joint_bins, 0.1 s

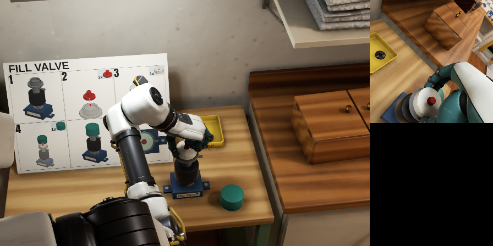R joints 23 16 84 -22 -103 79, 465 -438 158, 1 0 -100, -2 -100 0, 43, tips 9 16 124, 26 73 125, 8 76 126, -10 43 56, -22 42 51. Torso joints 459. Base. Camera -410 -112 1187, 66 -24 -71, -34 -94 0

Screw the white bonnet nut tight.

128 128 127 127 129 129 134 129 126 127 128 130 128 128 130 128 128 128 128 128 128 128 128 128 128 128
